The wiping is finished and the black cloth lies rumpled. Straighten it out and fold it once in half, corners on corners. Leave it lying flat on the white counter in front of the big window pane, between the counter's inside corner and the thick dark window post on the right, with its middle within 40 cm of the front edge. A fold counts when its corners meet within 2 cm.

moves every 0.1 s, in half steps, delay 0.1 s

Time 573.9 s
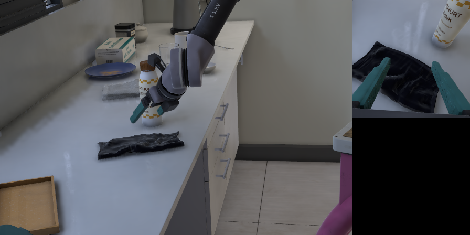C519 R474617610458565563583500556078e562510611

R458468469504532500500e441504437
R464472473502528500500e453504443
R474478480500522502500
R486488488500512502500
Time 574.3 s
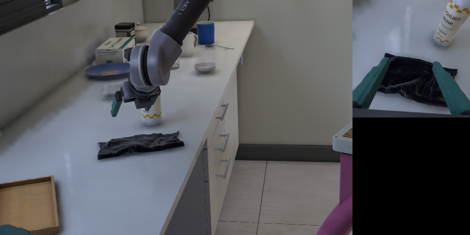C519 R465611604473563572593500536078e549510597

hold
R502496500
hold
hold
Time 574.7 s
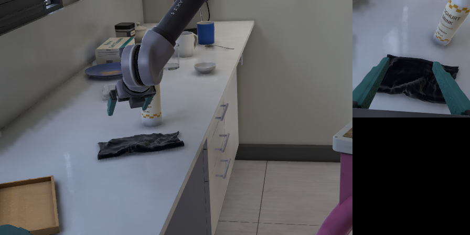C519 R464611603475563573595500533078e547510594

hold
hold
R502496502
hold
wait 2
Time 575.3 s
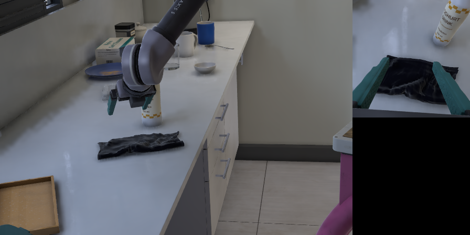C519 R464610604475563573595500533078e547510594

R506518496500504500482
R512542494498510500460
R516564492498514500460e476546490
R520572492498516498460e476556490
R516562494498512498460e480548492
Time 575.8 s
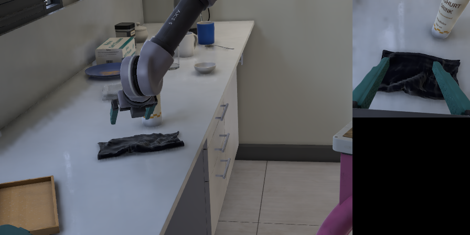C519 R466619603479564574596501526070e544516593

R508544494500506500476e486536494
R504534498
R502530498
R502522498
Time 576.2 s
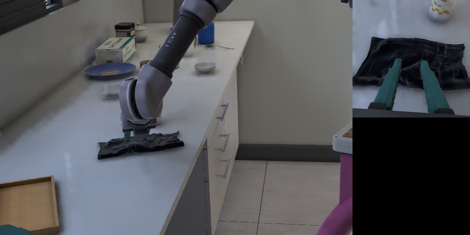C519 R468631602484565575598500521018e541525591

R502516498
hold
R502500498500500500524
hold
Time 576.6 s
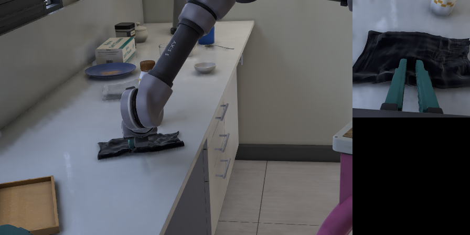C519 R468635602484565575598500521016e540528591

hold
hold
hold
hold
